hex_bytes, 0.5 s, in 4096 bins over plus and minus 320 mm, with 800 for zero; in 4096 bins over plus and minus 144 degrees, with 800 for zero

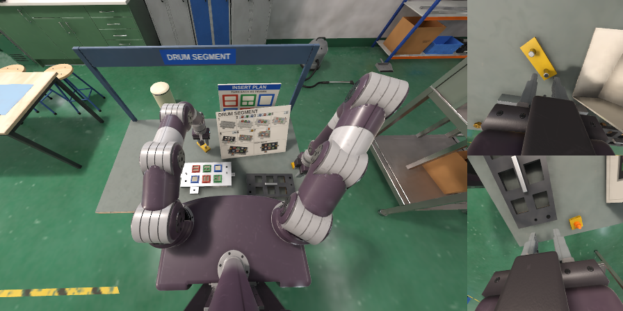R 330 737 313, 0 100 0, 7 0 100, 34. L -185 816 539, 0 100 0, 100 0 2, 32. Base. Camera 887, 0 88 48, 100 0 0

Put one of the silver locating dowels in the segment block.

8038018008017FD800A498008128A9800800800A89800800800
